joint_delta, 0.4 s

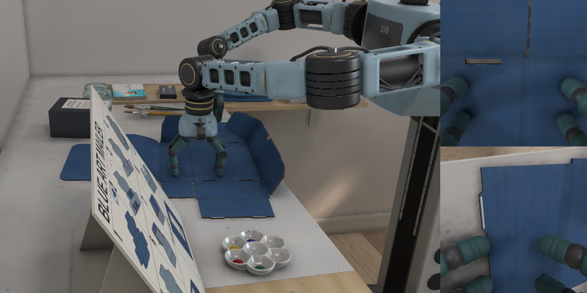R joints 88 61 -106 98 -71 59 118, 475 -223 3, 1 41 -91, 0 91 41, 34, tips 19 -25 109, 19 25 109, -19 25 109, -19 -25 109. L joints 85 23 -95 74 -92 82 51, 540 98 16, 0 0 -100, 100 0 0, 82, tips 19 49 131, 19 -49 131, -19 -50 131, -19 50 131. Torso joints 640. Base. Camera 623 1107 486, -12 -92 -38, -99 11 5

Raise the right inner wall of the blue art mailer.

R504488503503497502517499t500500500i500500500m500500500r500500500 L485499492495492483501504t500502500i500498500m500494500r500499500 T499 B500500500
